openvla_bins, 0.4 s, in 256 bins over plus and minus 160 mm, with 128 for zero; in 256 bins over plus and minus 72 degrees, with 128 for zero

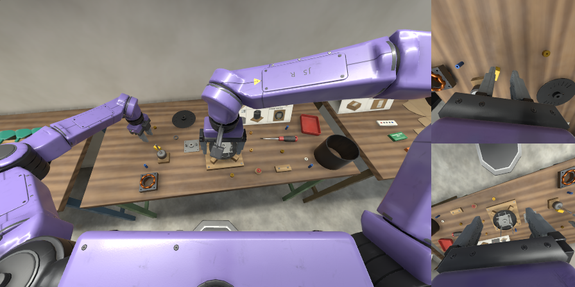R 19 16 468, 0 54 84, -100 0 0, 94. L -346 -36 762, -1 54 84, 26 -81 52, 34. Base. Head 0 57. Camera 714, 0 -54 -84

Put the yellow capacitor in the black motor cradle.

128 128 128 128 128 128 255 136 145 140 128 128 128 92 128 128 128 128 128
